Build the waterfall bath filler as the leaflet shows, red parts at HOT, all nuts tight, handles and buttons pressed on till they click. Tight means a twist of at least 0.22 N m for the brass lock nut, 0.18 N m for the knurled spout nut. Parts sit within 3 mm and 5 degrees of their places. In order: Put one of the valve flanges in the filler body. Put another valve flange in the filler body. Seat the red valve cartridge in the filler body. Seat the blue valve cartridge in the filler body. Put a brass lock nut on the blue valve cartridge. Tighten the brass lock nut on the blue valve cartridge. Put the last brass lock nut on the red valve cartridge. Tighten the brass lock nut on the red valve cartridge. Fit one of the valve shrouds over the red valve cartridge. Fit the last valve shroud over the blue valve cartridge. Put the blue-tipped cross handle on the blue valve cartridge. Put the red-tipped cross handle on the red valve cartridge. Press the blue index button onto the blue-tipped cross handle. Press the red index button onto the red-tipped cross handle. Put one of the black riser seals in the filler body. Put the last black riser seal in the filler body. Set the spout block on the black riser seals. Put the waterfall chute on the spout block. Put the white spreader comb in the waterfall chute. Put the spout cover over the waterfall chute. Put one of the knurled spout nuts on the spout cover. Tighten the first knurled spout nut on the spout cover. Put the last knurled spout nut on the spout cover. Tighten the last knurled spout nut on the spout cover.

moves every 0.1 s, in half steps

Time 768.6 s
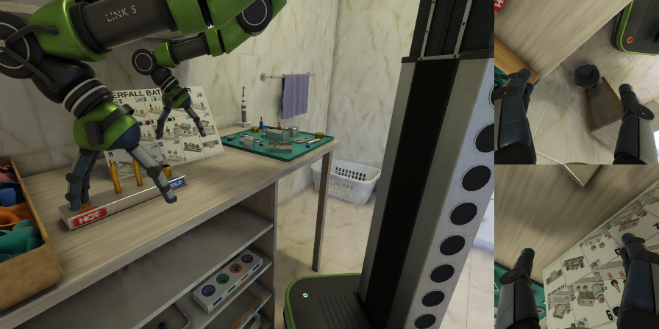C521 R443549446500600500400500495126t500425646i512574647m488574647e507462449 L449548335500600500600500505126t500575645i512426647m488426647e513462339

R504498500 L504498500t500499500i500501500m500501500
L492498499500500506500t500491500i500509500m500509500
L472498500499500518500t500488500i500512500m500512500
L454486499499500534500t500489500i500511500m500511500
L446468500498500550500t500489500i500511500m500511500
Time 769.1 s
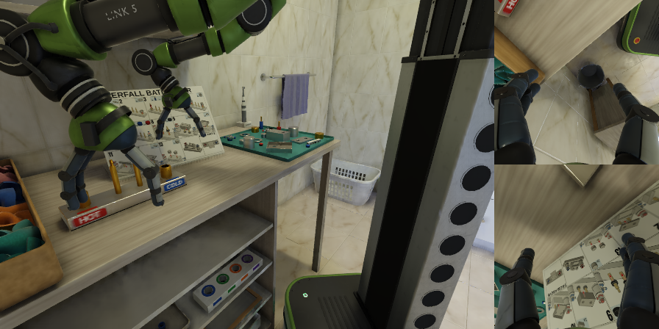C521 R443549446500600500400500495126t500425646i512574647m488574647e507462449 L445548335493600499600507505109t500564646i512438647m488438647e514463339

L454450501498500558500t500489500i500511500m500511500
L492440501498500558500t500489500i500511500m500511500
L532438502498500554500t500489500i500511500m500511500
L568440503498500550500t500489500i500511500m500511500
